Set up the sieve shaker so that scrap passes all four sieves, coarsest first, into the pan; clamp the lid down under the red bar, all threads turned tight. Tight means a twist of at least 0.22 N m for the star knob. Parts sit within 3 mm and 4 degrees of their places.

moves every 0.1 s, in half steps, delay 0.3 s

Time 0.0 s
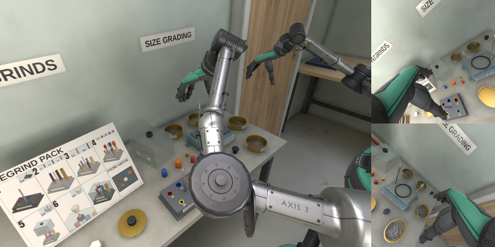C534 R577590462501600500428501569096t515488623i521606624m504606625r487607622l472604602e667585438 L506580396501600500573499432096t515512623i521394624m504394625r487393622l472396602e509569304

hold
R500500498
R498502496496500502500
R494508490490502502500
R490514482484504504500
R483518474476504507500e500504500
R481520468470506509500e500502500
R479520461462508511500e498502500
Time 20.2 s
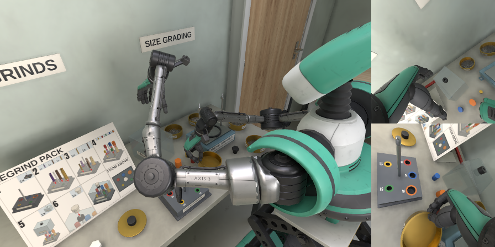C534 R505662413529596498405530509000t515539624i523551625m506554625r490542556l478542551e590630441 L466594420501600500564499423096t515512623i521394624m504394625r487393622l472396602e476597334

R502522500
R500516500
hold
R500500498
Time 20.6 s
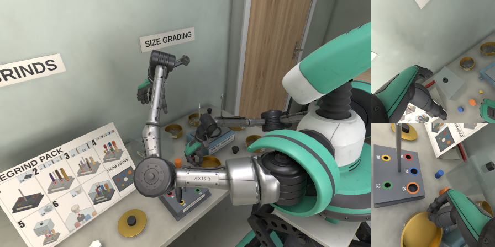C534 R505669413529596498405530509000t515539624i523551625m506554625r490542556l478542551e591633440 L466594420501600500564499423096t515512623i521394624m504394625r487393622l472396602e476597334

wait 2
R500500500t502508497i499495498m500497499
Rt501500500i500500501m500499500
Rt500499500i500501500m500501500
Rt500499500i500502500m500502500
Rt500499500i500503500m500503500
Rt500498500i500503500m500503500
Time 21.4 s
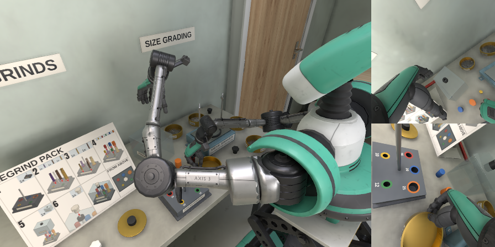C534 R505670413529596498405530509000t515538624i524551626m506554625r490542556l478542551e592633440 L466594420501600500564499423096t515512623i521394624m504394625r487393622l472396602e476597334

Rt500492500i500510500m500508500r500500503l500499503
Rt500493500r500499504
Rt501496500r500497504l501498506
Rm500502501r500499505l500499503
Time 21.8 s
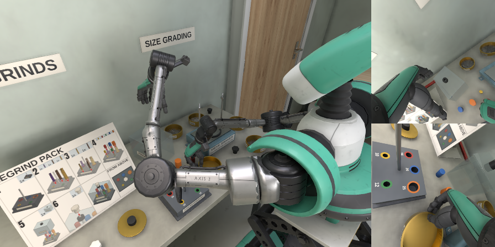C534 R505670413530595498405530509005t514536624i523554626m506557625r490542556l478542551e592633440 L466594420501600500564499423096t515512623i521394624m504394625r487393622l472396602e476597334

hold
Rr500500504l500500502
Rr500500502
Rr500500502
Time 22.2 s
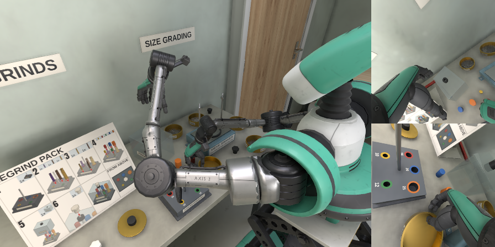C534 R505670413530595498405530509018t515530624i523563626m506563625r490540562l478540556e592633440 L466594420501600500564499423096t515512623i521394624m504394625r487393622l472396602e476597334

R502502502r500500502l500500502
R502506502
R504510504
R504512506
R504508504l501499501
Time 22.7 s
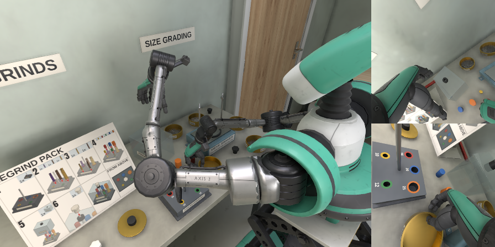C534 R505671413530595498405530509018t515531624i523563626m506563626r490540565l478540558e592633440 L466594420501600500564499423096t515512623i521394624m504394625r487393622l472396602e476597334

R502504502
hold
Rt500503500i500497500m500497500
Rt500505500i500494500m500494500
